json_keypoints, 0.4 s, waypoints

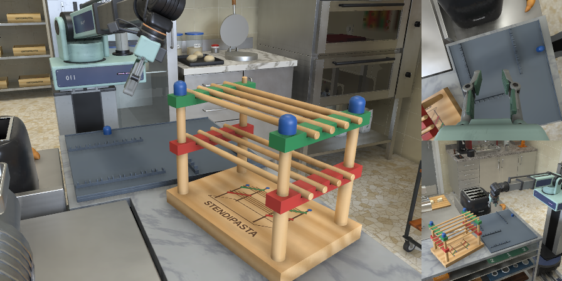R 708 38 210, -11 -43 -90, -97 25 0, 42. Base. Camera 1680 -160 437, -86 37 -36, 40 92 0
{"arm": {"points": [720.9, 89.6, 317.6, 737.6, 30.2, 210.2, 677.8, 45.3, 210.2]}, "base": [0.0, 0.0, 0.000]}

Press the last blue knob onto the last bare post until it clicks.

{"arm": {"points": [579.7, 63.1, 252.0, 584.0, 0.5, 145.1, 528.1, 26.7, 145.4]}, "base": [0.0, -0.1, 0.000]}
